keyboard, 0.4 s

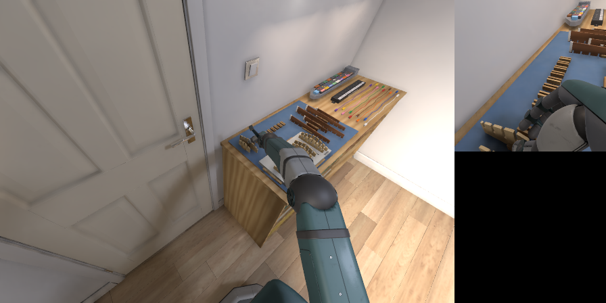R 130 677 674, -55 74 37, 68 15 72, 14, tips 15 33 124, 22 61 126, 4 62 125. Base. Head 52 49. Camera 1562, 0 75 66, 100 0 0

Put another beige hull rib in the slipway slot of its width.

> a2 f2 w3 x13 thumb 0 7 0 index -1 -9 0 middle 0 -8 0
